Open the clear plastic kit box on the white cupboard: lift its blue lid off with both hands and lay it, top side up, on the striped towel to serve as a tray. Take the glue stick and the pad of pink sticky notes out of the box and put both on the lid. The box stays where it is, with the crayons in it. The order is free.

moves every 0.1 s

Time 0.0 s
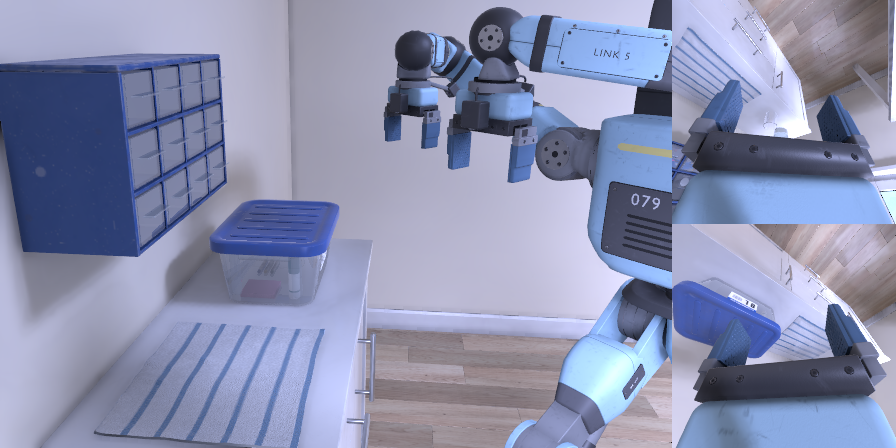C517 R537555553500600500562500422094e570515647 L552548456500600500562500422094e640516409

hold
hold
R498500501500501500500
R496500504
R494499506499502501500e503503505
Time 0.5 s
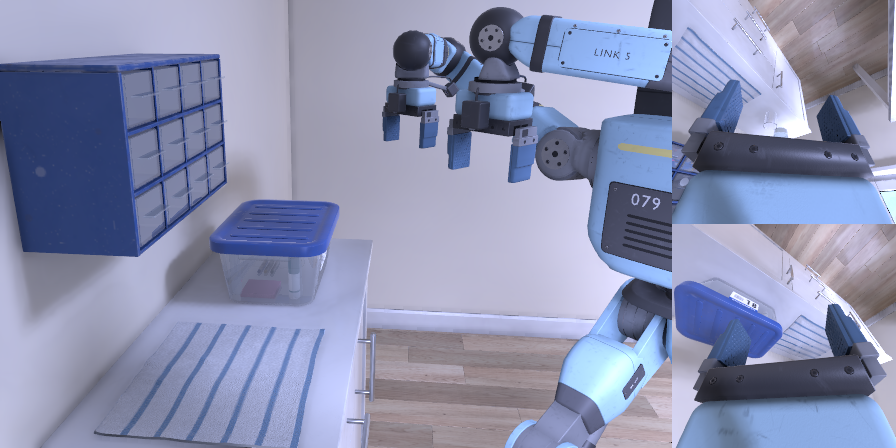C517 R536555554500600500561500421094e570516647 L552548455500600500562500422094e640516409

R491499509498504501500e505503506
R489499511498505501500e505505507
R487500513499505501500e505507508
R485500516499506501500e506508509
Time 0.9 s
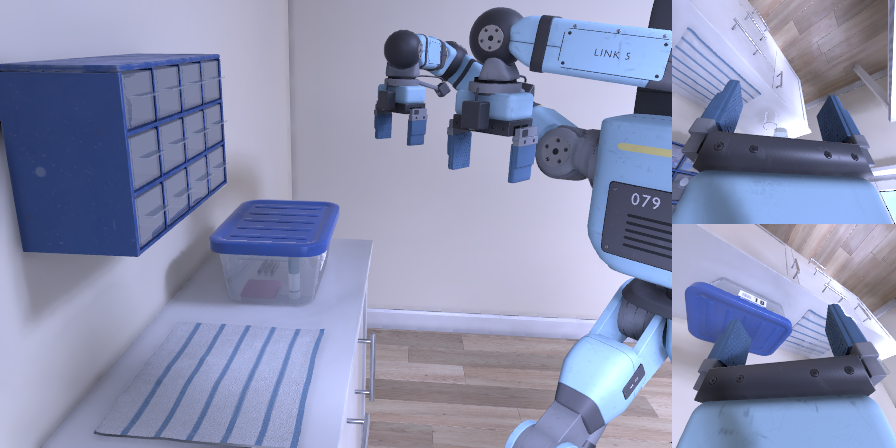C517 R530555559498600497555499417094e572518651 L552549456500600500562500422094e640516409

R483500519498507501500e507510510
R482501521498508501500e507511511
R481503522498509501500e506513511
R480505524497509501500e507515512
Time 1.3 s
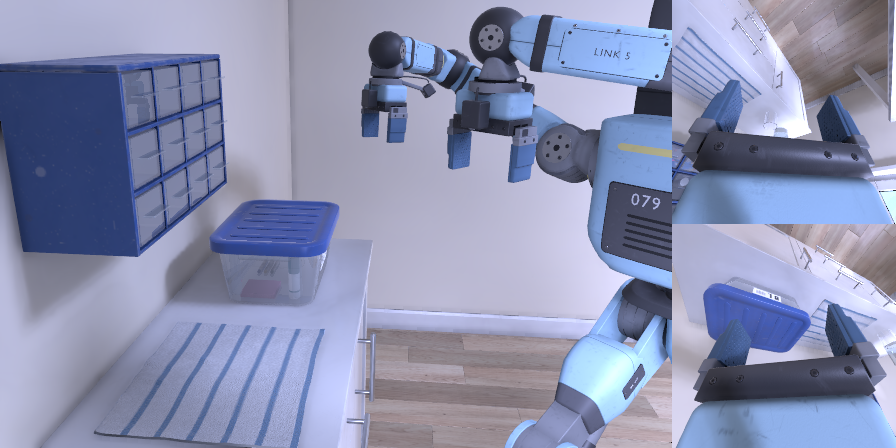C517 R522556569496600494544496410094e575524655 L552548456500600500562500422094e640516409

R479506526497509501500e507516512
R479507527498509501500e506516511
R479510528498510500500e505518510
R479512528498510500500e504521510
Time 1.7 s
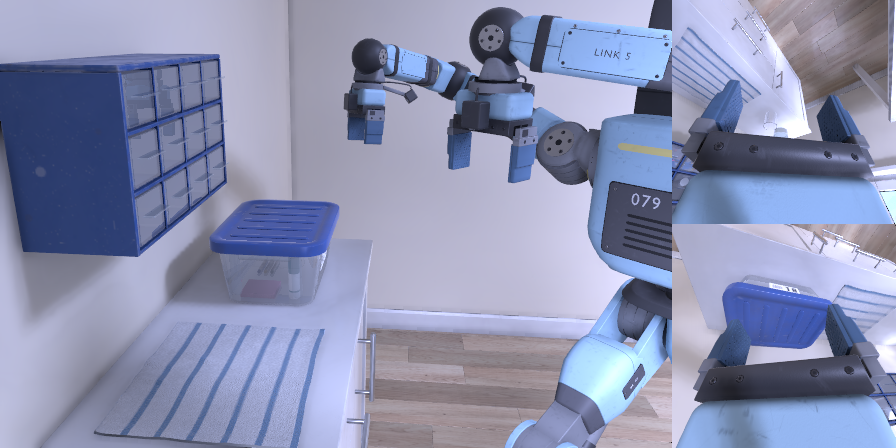C517 R513560581495599490530492405094e578532661 L552549456500600500562500422094e640516409

R478514528498509500500e502521508
R479517527498509499500e501521507
R480519525499509499500e500521506
R480520523499508499500e499521505
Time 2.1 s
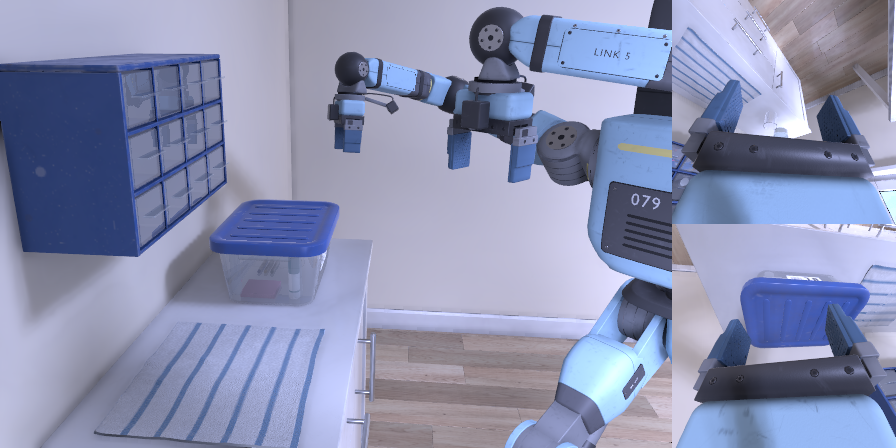C517 R504567593495599488517489402094e579541664 L552548456500600500562500422094e640516409

R481521522499507499500e497522503
R482522520500507499500e496522502
R482523518500507498500e495521501
R483523516501507498500e493519499
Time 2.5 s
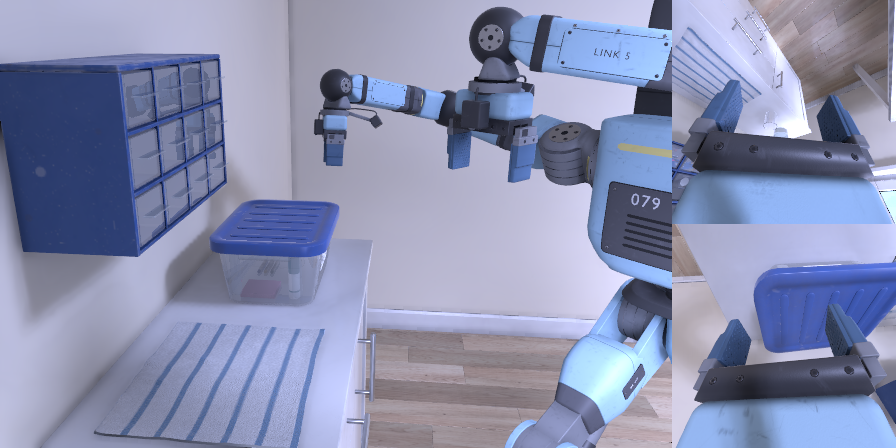C517 R495577601496599487506487401094e577551665 L552548456500600500562500422094e640516409

R484522513501506498500e491518497
R484521511501505498500e492516497
R485521510502504499500e491513496
R486520509503504499500e491513496
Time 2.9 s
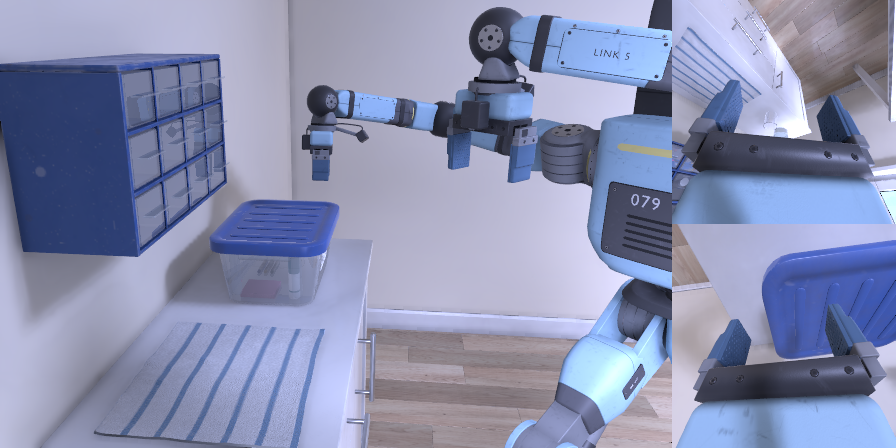C517 R489586606498599489499489401094e574558664 L552548456500600500562500422094e640516409

R487518507502504499500e490511495
R487516505502503499500e492509496
R488514505503503499500e491508496
R490512504503503499500e492506496
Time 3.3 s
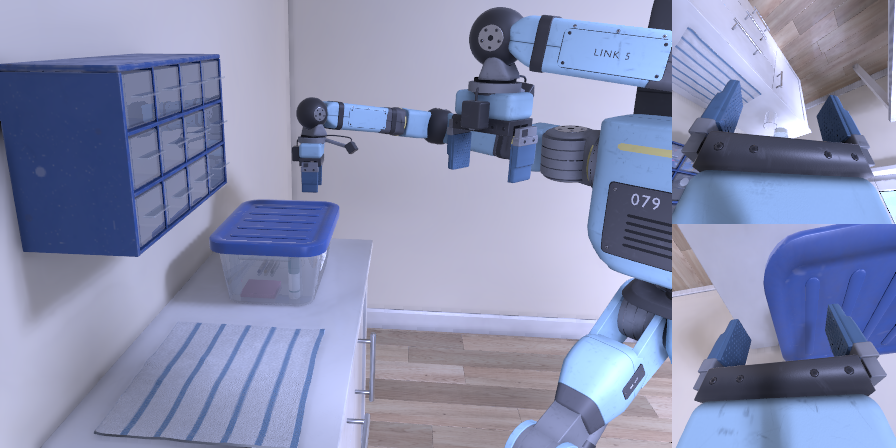C517 R483594609499600494493494400094e570562662 L552549456500600500562500422094e640516409

R490511504503502500500e493504496
R491510503503502500500e493504496
R492508503e494505496 Le500501500
R494505503502501500500
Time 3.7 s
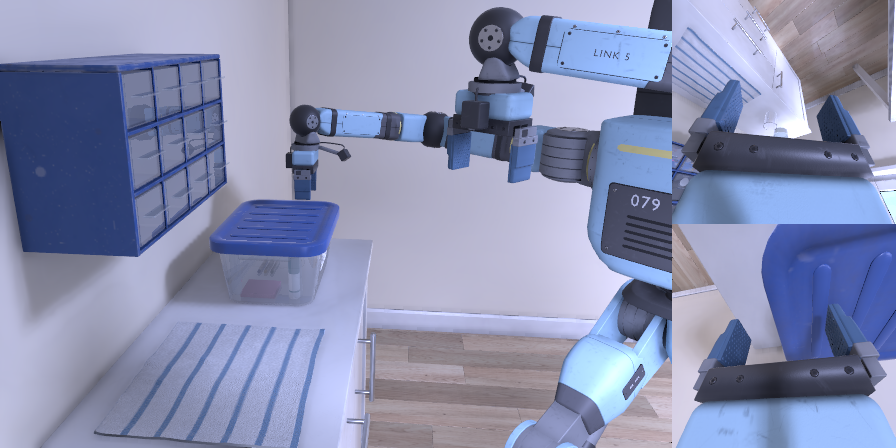C517 R479598610500600497490497401094e567564660 L552548456500600500562500422094e640517409

R495504502502501500500
R496504501502501499500
R497503501
R498502501501500500500
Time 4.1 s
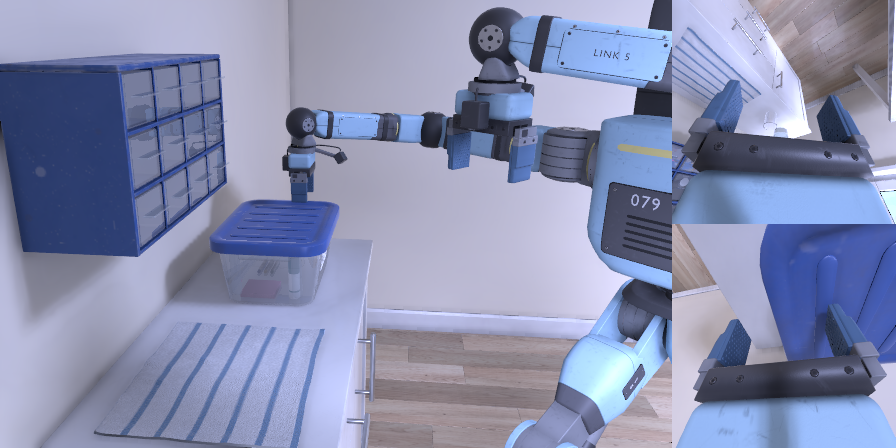C517 R477600611500600500489500401094e565564659 L552549456500600500562500422094e640517409

hold
hold
R500500500500501500460
R499502501500500500460
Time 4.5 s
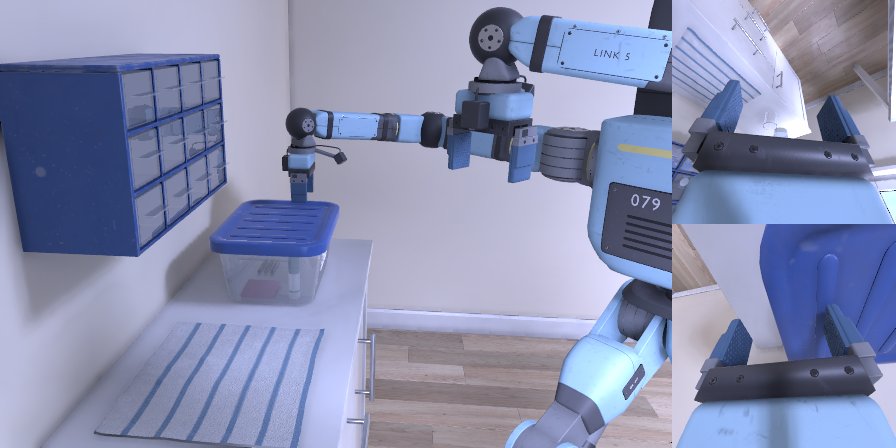C517 R477600611500600500489500401079e565564658 L552549456500600500562500422094e640517409

R499504502500500500460
R499504502500500500471
R500504501
R500504500
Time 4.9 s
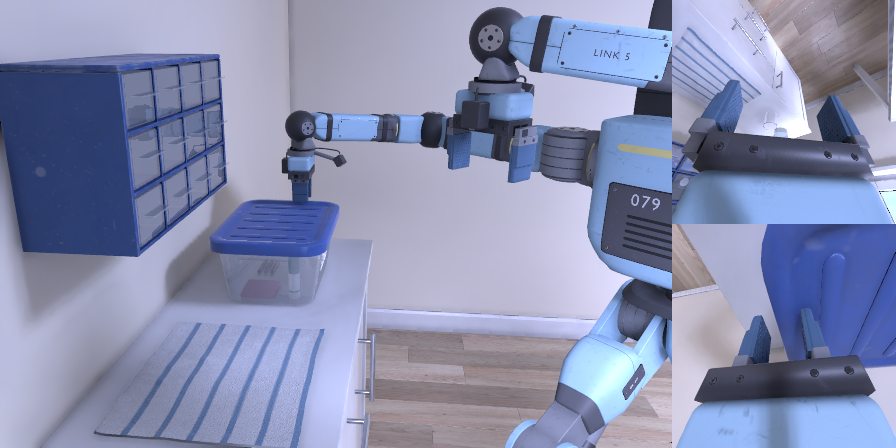C517 R477602612500600500489500401039e565564659 L552548456500600500562500422094e640517409

R500504500
R500504500
R500504500
R500504500
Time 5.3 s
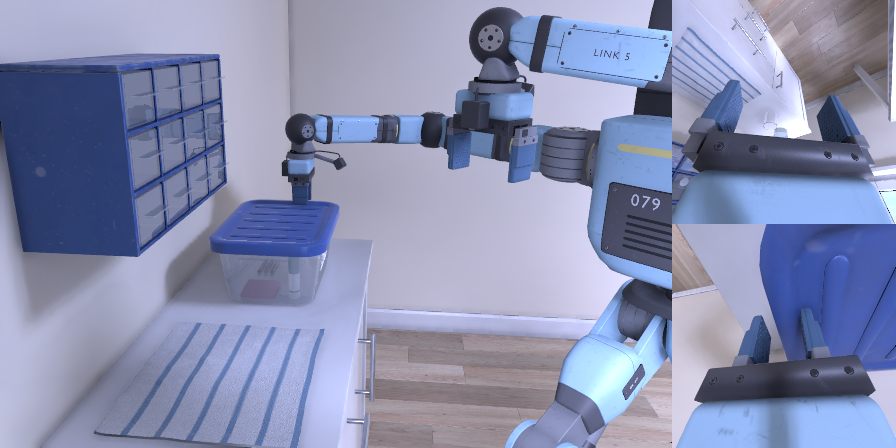C517 R477603612500600500489500401039e565564659 L552548456500600500562500422094e640517409

R500505500
R500505500
R500500500
hold
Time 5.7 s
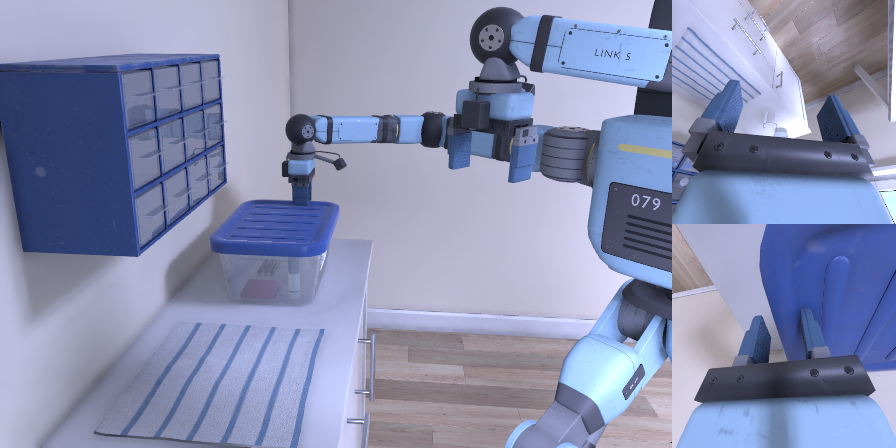C517 R477603612500600500489500401039e565564659 L552548456500600500562500422094e640517409

hold
hold
hold
hold
L495505500499503502500
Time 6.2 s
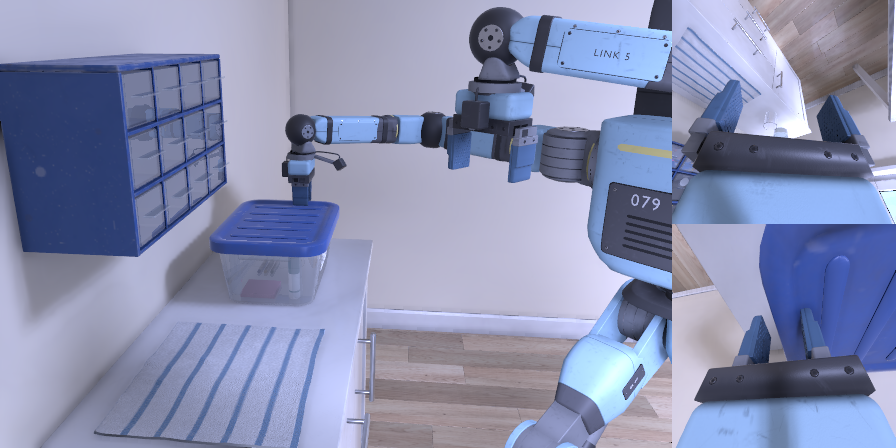C517 R477604612500600500489500401039e565564659 L552549456500600500562500422094e640517409

R500501500 L488513500498506505500
L478524500497510508500
R500501500500500500461 L470533501496515511500
L466538503494519514500e489518502
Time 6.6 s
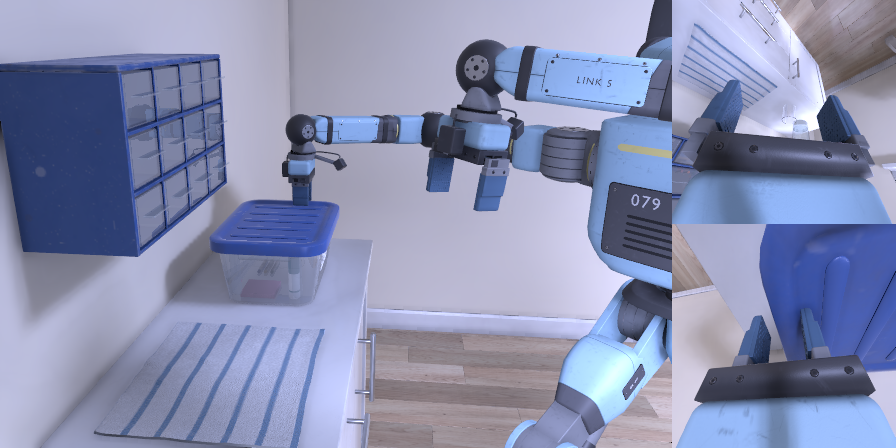C517 R477604612500600500489500401039e565564659 L543558456488599497549503413094e636522410

L465538505493521515462e490517503
L466537507492522516500e489519503
R500501500 L465538510491524517500e489521503
L465537515489526517500
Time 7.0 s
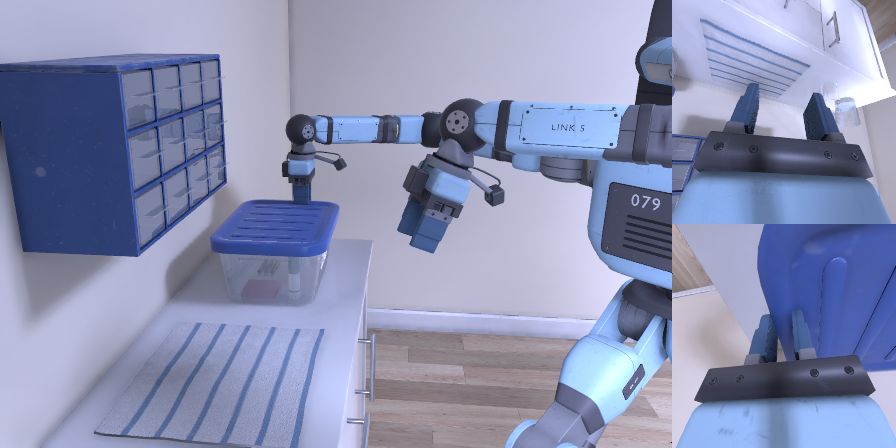C517 R477604612500600500489500401021e565564659 L526577460460591493512498401056e631531411

L467535518488527518500
L469534523487528520500
L471532527485529521500e489518510
L475528531483529521500e490514512
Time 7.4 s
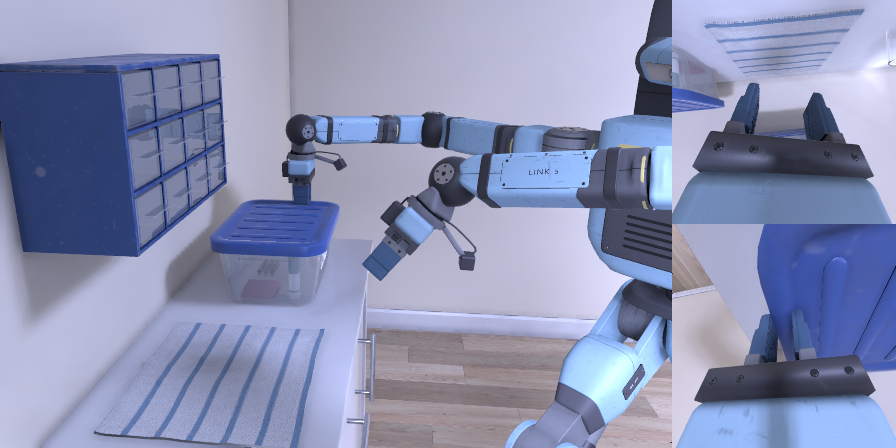C517 R477604612500600500489500401021e565564659 L514590468436577497478478405056e626540415

L479524535483528521500e490514513
R500500500 L484521537482528522500e490515513
R500498500501500501500 L489519540481527523500e491518512
R500496500502500502500 L494515543481526523500
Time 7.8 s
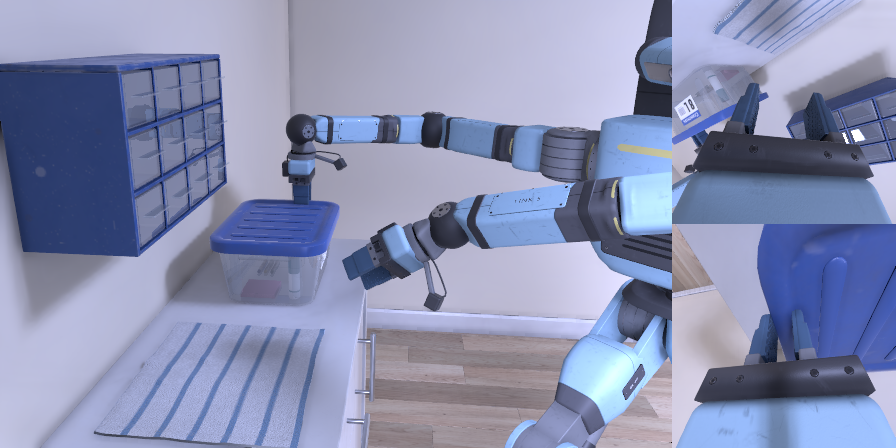C517 R477603612499600500489500401021e565564659 L506601487414550513454439435056e622547421

R500493500502500503500 L499512544480525524500
R500491500503500504500 L504510545480523525500
R501490499503500504500 L508508546480521525500
R502490499503500504500 L510506547479520526500
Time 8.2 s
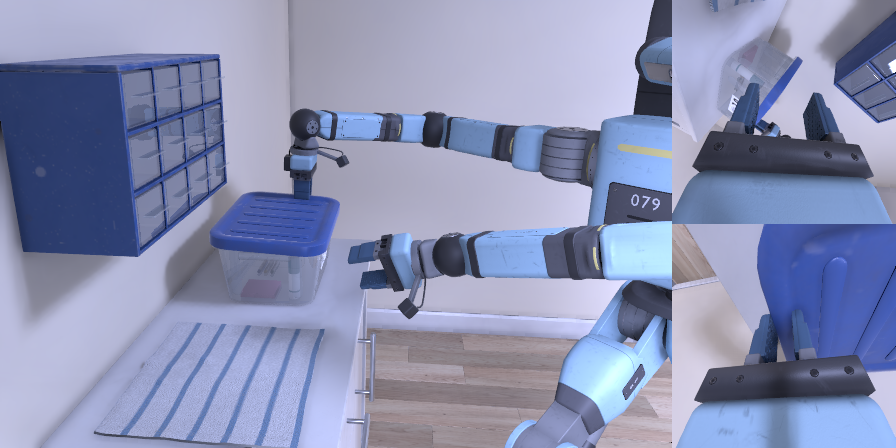C517 R478599611494600505489504401021e566564659 L508605507409523533467409474056e619564423

R502490499503500504500 L510505547480518526500e498544511
R502491498503500504500 L501504542484514521500
R502493498502499503500 L490503535489509515500
R503496498 L486502525494505509500
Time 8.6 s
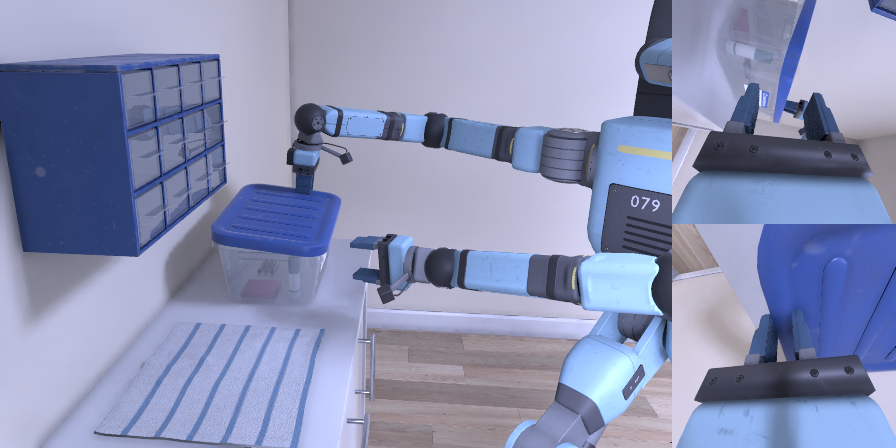C517 R478596611490599509489508401021e567565660 L507607525412506547492400499056e617581432

R504498497500500501500 L486502514
R503499498 L490501506
R502500499 L495500503500500500500
R501500499
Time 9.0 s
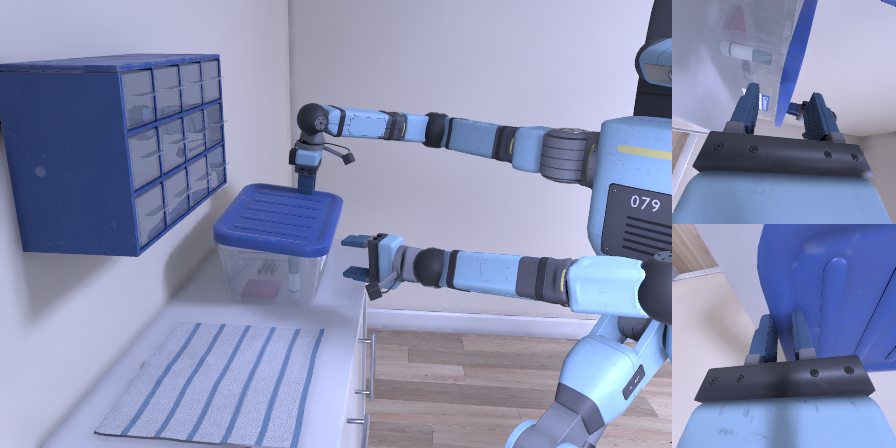C517 R480596610489599509489508401021e567565660 L504607527412505548494400500056e616585438

hold
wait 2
R503500498 L499500501
R506500496 L497500502
R509500494500500501500 L496500502
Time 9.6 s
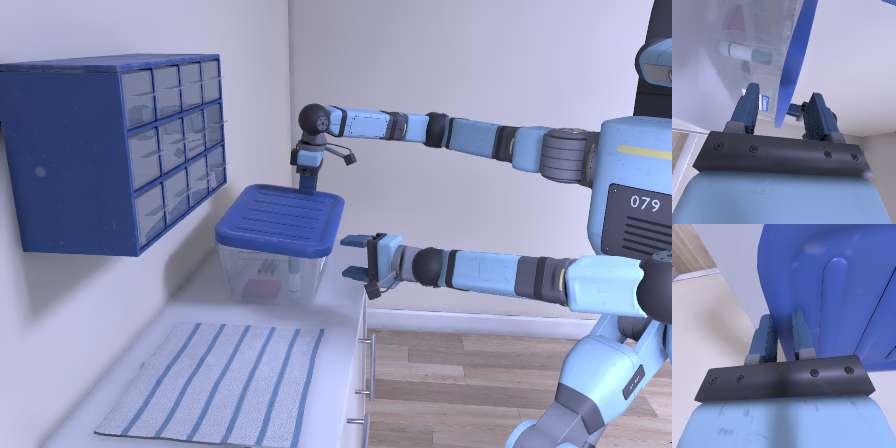C517 R481596609489599509489508401021e568565660 L503607528412505548494400500056e616585439

R511501492 L495500502
R513501490 L495500503e501513508
R513501490 L496500503e504522507
R511501492 L498500501
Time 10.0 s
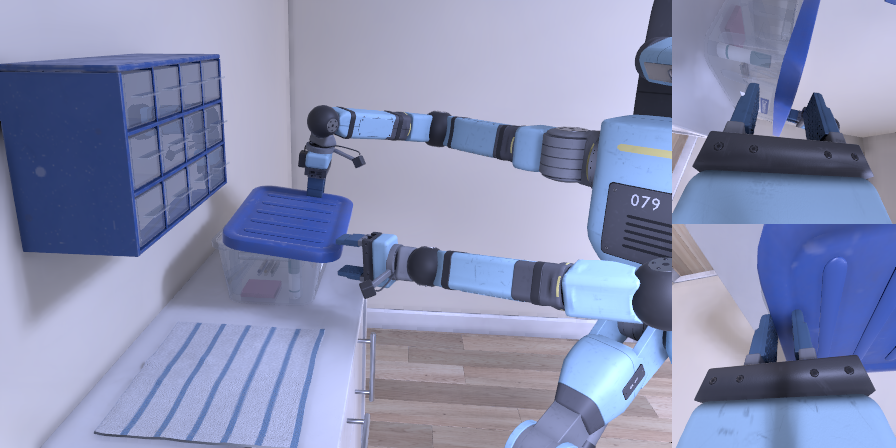C517 R486596605489599509489508401021e570564662 L501607529412506548494400500056e616590442

R508501494 L499500500500500501500
R504500497
hold
hold
L500500500500500500460
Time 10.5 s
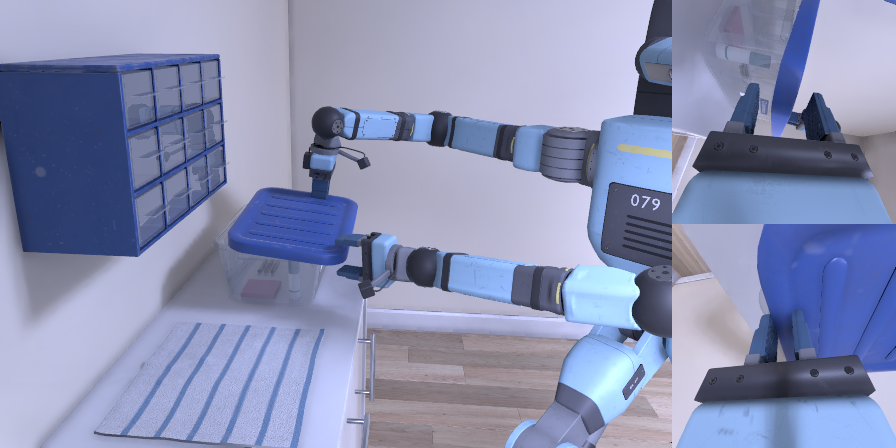C517 R488597603489599510489508401021e570564662 L501607529412505548495400500056e617592443

L500500500500500500460
L500500500500500500460
L501500500500500500460
L501500500500500500467
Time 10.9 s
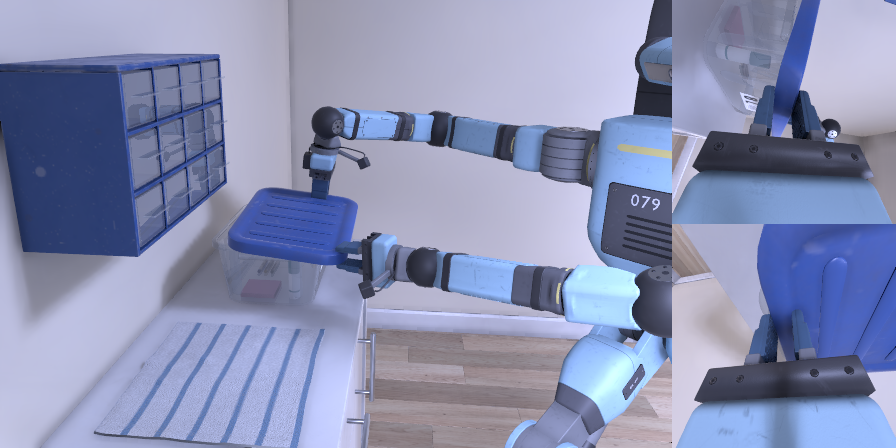C517 R488597603489599509489508401021e570564662 L501607529412505547494400500024e617592443

L500500500
hold
hold
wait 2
R500499499 L500497499499500499500
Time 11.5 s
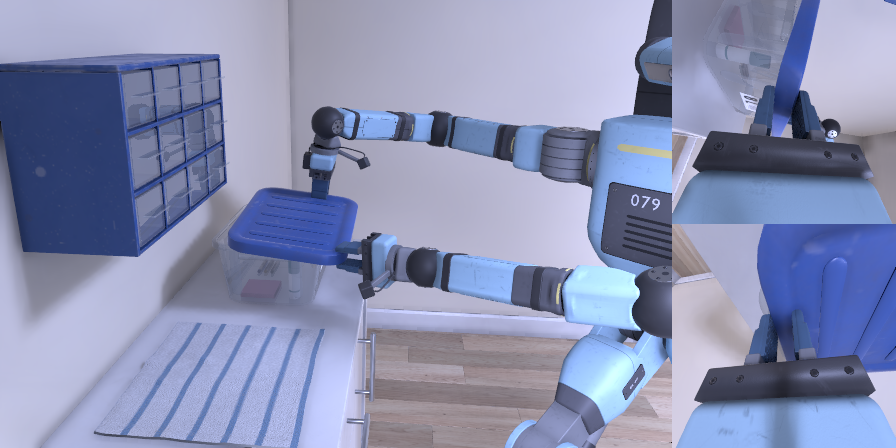C517 R488597603489599510489508401021e570564662 L501607529412505548495400500024e617592443

R500497498498500499500 L500493498498500498500
R499495496497500498500 L500486496497500496500
R498494493496500496500 L499481492496500494500
R497494486495500495500 L498478485495500494500
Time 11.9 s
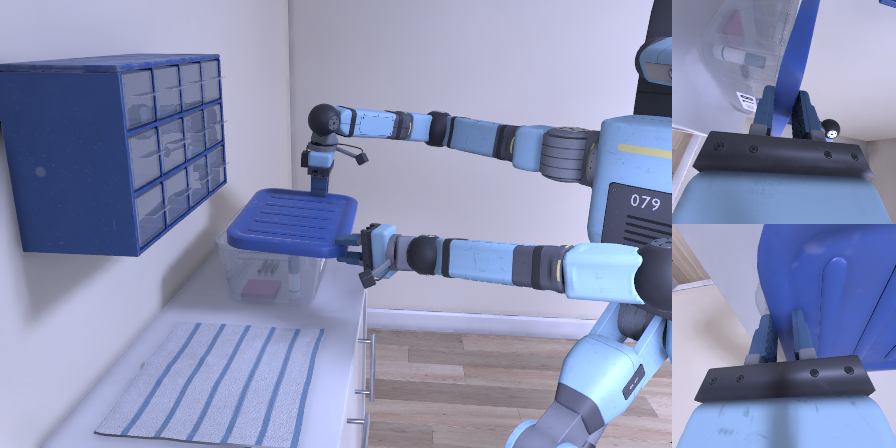C517 R488595602494600504489504401021e569564661 L500602527413512547489401504024e615577440

R496494477496500495500 L497479477495500494500
R494495465498500497500 L497486466496500496500
R493498456 L496493456498499498500
R493500451501499501500 L496498452
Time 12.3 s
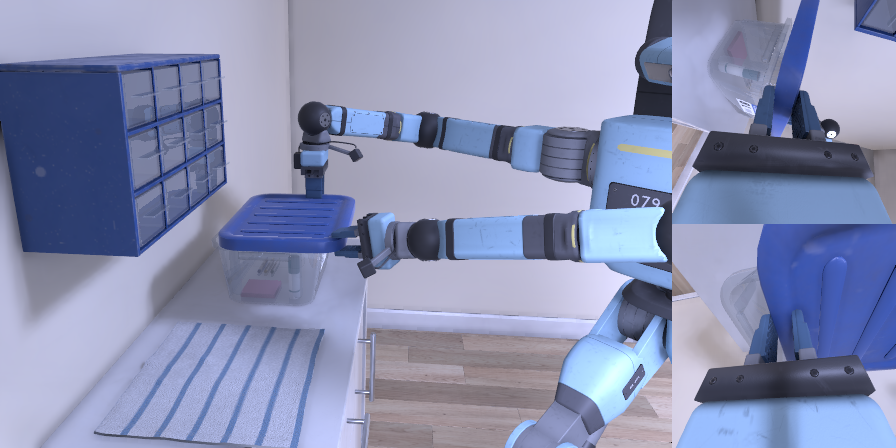C517 R486594587500600499490499401021e559564654 L499595512413519546483402509024e616563432

R493500451 L495498452
R493500452500499501500 L496498453499499500500
R492500451e474497469 L496499452
R492499451500499501500e475495467 L495499452499499499500
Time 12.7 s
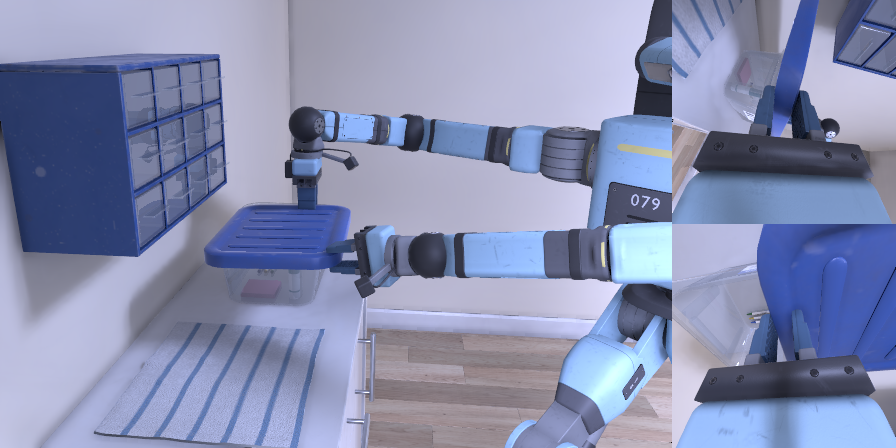C517 R482594565500600499491499400021e547563641 L497595491413519545483402509024e621564419

R493499451 L495499452499499499500
R493499452500499501500 L496499453498498499500
R493500452 L496499453
R493500451 L495499452
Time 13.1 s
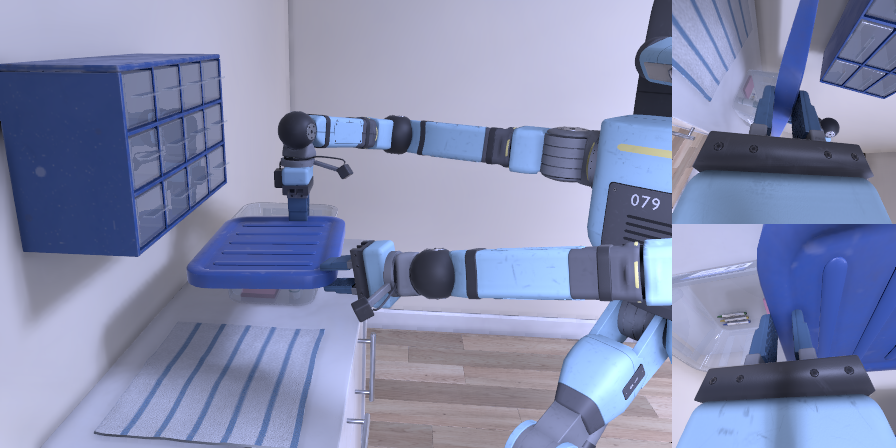C517 R479594544501600498493498400021e536563625 L495594469412520544483402509024e625566410

R493500451500500502500 L495499452498498499500
R492501452500499502500e483497460 L495500453
R492503453e485498459 L494502454498498499500
R489511457500499501500e488501462 L492510457498497499500
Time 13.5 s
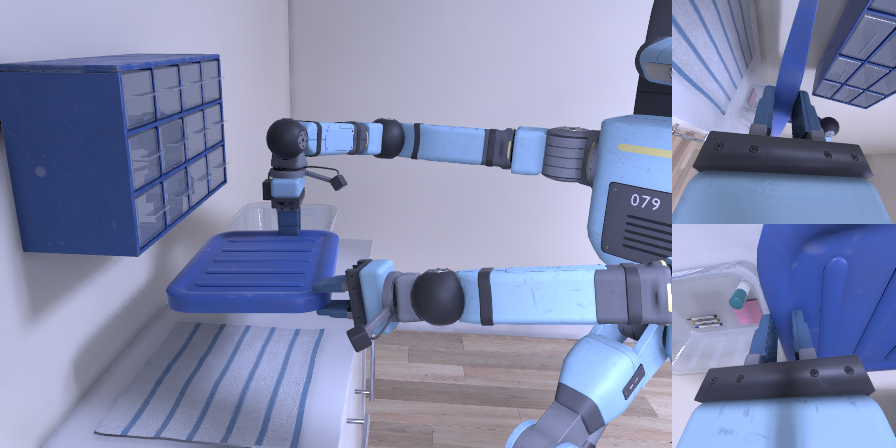C517 R476594525501600498494498400021e528562607 L493594450412520543483402510024e629569404

R486521462499499501500e489505463 L490519463498497498500
R484530474499499501500e492508473 L488528475497497498500
R484537485499499502500 L488535487497496499500
R484541494499499502500 L488539496497496499500
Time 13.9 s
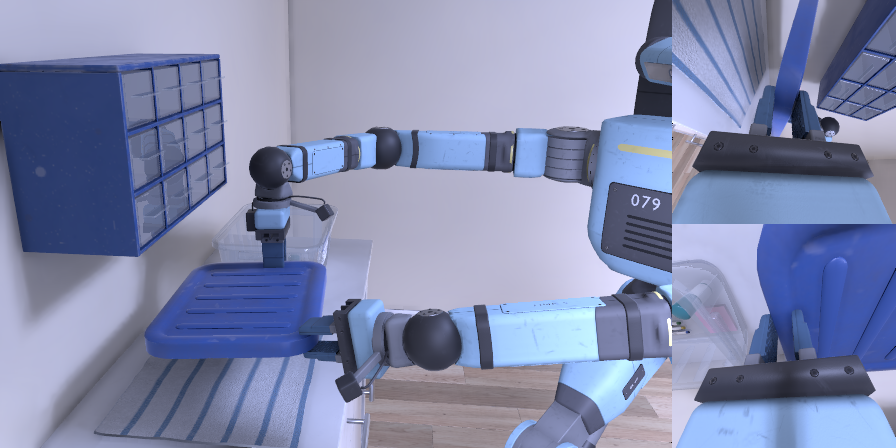C517 R469607509502600496497496400021e525566594 L488605436411521540482402511024e627579409

R484541500499499501500 L488539501
R487541503 L489539504498497498500
R490539503499500501500 L492537503
R494532501500500502500e500510496 L495532502
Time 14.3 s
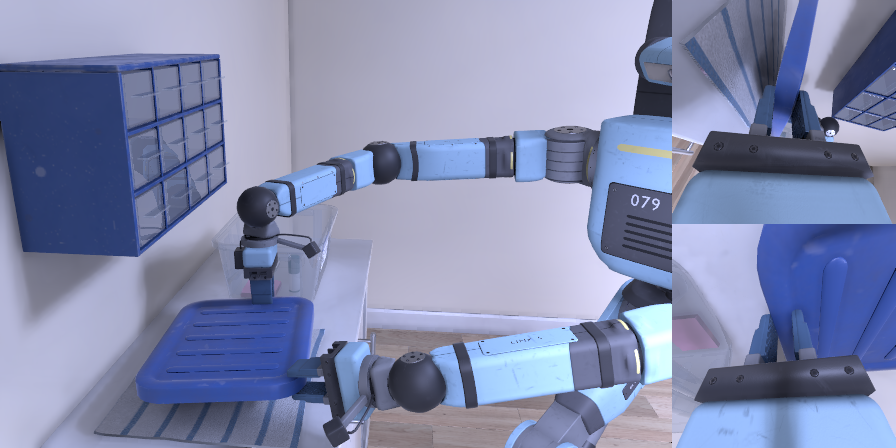C517 R463626509503600494499494400021e524574591 L484622436410523538481403513024e623590422

R498523501e499505497 L498526501499498499500
R500513501 L500515501
R500505501 L500507501
R500501500
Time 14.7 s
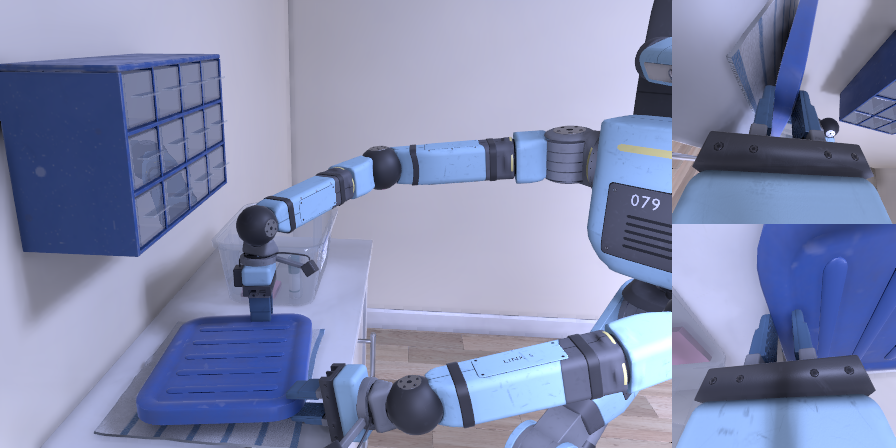C517 R463633510502600494500494400021e524576590 L483629437410522537481403513024e622594428

R500500500
hold
hold
L499501500499499498513
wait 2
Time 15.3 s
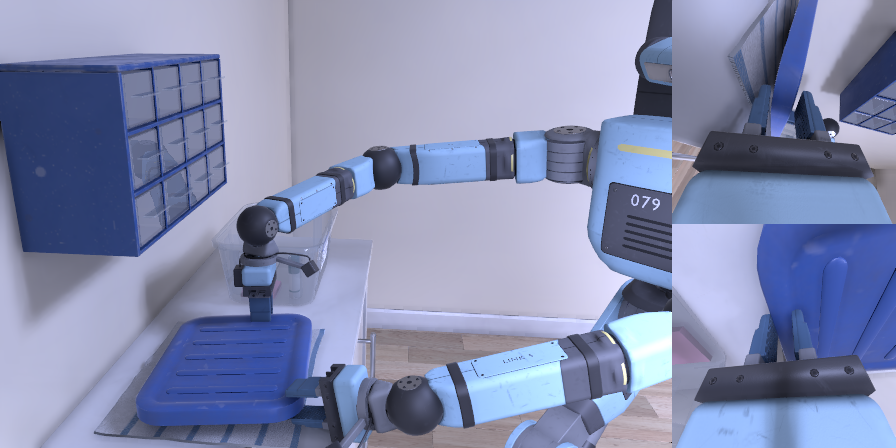C517 R463633510501600495499495400021e524576590 L483630437410523536481403513037e622594428

hold
L503499498
R500499500498500499500 L510499496499500500500
L521498490
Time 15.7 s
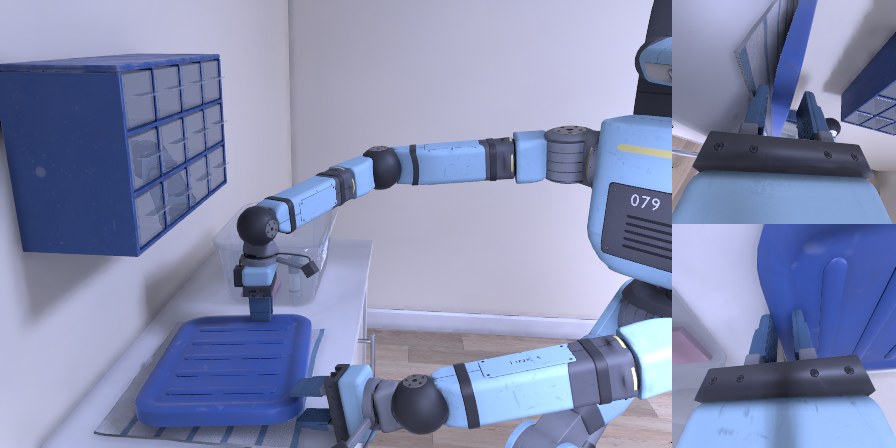C517 R463633510502600495499495400021e524576590 L486630435410524536480403514037e624594423

R500500500500500500500 L533495486
R501501499501500501500 L541493484
R501502499502500501500 L543490484
R500502499502500501500 L537490486
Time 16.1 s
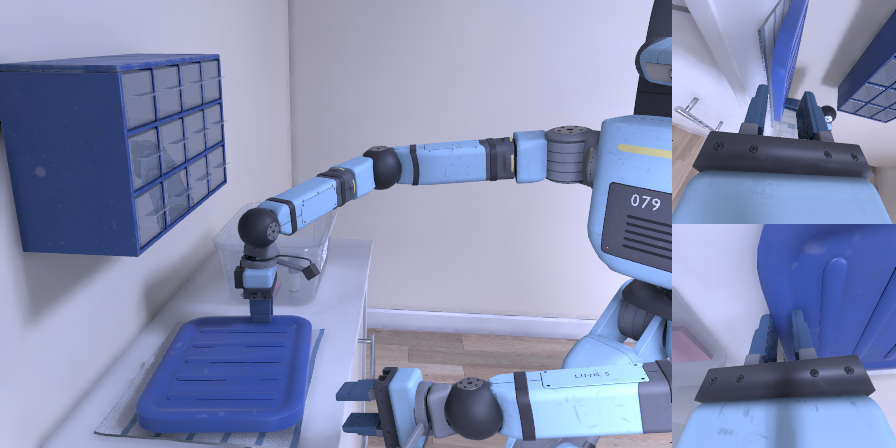C517 R463633510500600498499498400021e524576589 L504626428410524535480403514037e639592397

R500501499502500501500 L526491490
L514494495
R500501500 L505498498
hold
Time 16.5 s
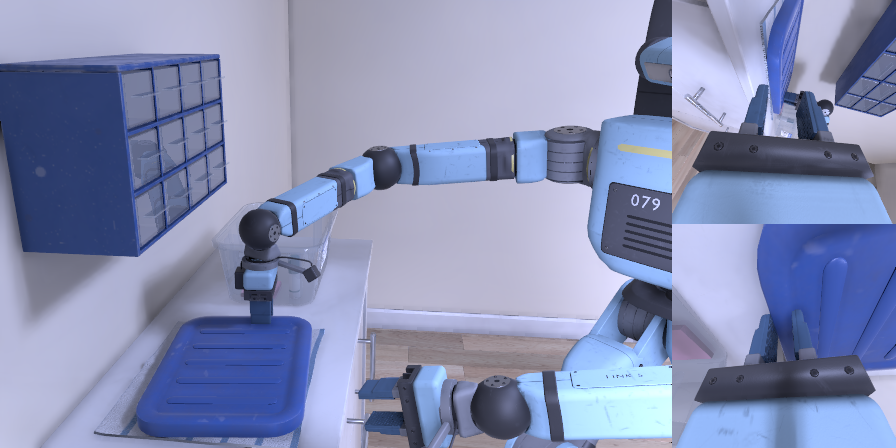C517 R463634509499600500499500400021e524576588 L509624426410524536480403514037e646590389

R500501500500500499500
hold
L500500500
R500501500501500499510
hold
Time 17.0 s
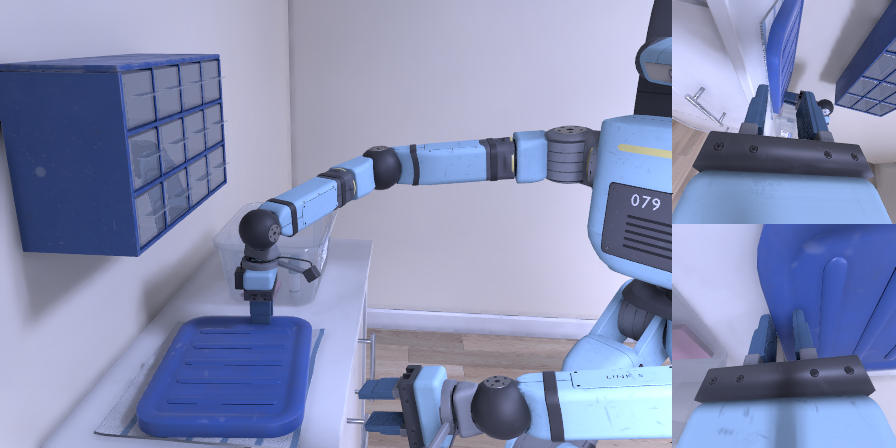C517 R463634509499600500499500400031e524576588 L509624426410524536480403514037e646590389

R500501499500500499500
hold
R500498500
R500492500
